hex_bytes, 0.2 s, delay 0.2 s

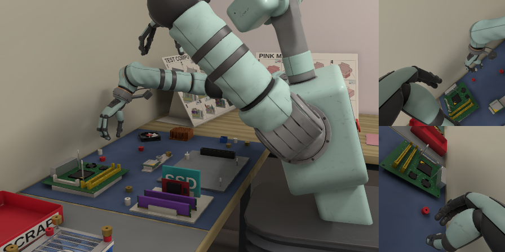R -242 381 1236, 1 100 -1, -75 0 -67, 25, tips 12 20 105, 20 57 105, 6 58 105. L -69 106 1079, 0 100 0, 96 0 -29, 81, tips 13 10 103, 18 -89 104, 3 -90 105. Base. Camera 449, 0 27 96, 100 0 0

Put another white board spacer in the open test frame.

7AC83E8978057FF818B16800800800800800800800800800800800800800800800000800800800800800800800800800800800800
